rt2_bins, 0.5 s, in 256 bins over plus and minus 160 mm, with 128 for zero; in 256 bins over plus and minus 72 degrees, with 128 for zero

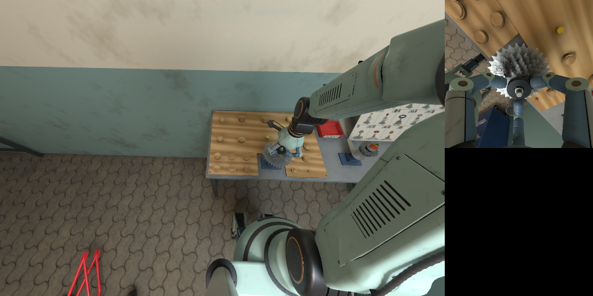R 334 -29 932, 0 0 -100, 39 -92 0, 42, tips 0 -30 132, 25 15 133, -25 14 132. Base. Camera 36 212 1507, 46 2 -89, 4 -100 0

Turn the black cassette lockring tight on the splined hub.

0 128 128 128 128 128 231 179 128 128 128 128 128 128 128 128 128 128 128 128
